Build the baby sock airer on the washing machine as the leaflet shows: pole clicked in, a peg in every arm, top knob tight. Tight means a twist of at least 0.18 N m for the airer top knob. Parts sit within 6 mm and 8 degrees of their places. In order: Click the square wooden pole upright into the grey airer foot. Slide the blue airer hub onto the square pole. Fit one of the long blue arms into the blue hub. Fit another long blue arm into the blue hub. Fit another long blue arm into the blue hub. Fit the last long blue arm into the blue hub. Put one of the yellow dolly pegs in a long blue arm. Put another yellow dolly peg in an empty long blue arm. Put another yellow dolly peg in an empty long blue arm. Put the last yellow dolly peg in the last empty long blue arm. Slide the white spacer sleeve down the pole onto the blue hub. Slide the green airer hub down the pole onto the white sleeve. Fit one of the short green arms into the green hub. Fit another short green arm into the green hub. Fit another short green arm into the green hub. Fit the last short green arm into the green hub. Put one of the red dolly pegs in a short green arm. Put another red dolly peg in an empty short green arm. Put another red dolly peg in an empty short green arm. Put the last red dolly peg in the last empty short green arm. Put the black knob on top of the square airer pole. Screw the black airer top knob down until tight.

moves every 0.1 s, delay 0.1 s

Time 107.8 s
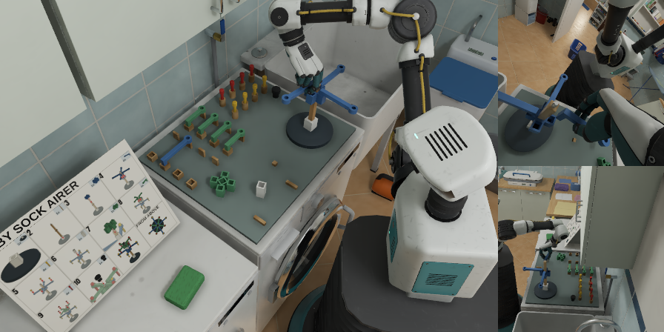C552 R541698479497600503568504427010t515535625i524560625m506559626r490543556l478541551e594636464

R504503506496492497500
R502501503498496498500
hold
hold
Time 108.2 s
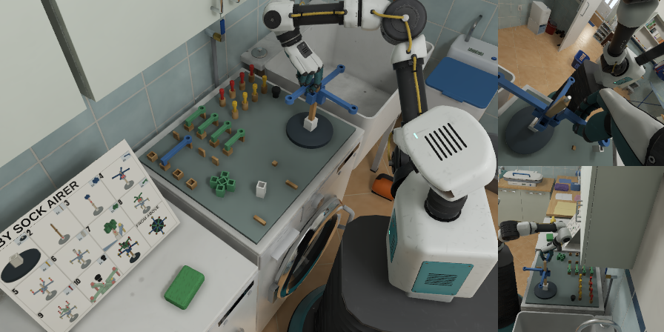C552 R542700482500600497575498434010t515535625i524560625m506559626r490543556l478541551e590638465

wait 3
R502498499
hold
hold
R501499498
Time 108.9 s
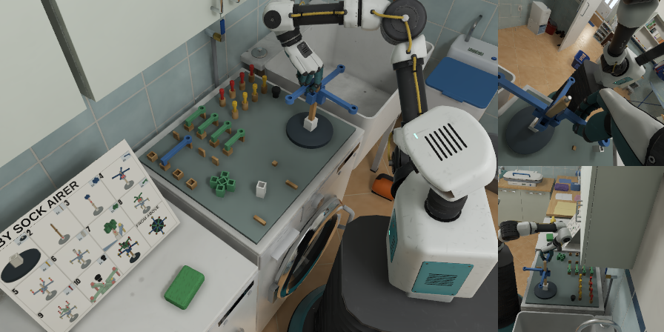C552 R542700482500600497575498434010t515535625i524560625m506559626r490543556l478541551e590638465

hold
hold
R502501495506498502500
R502504492512496503500
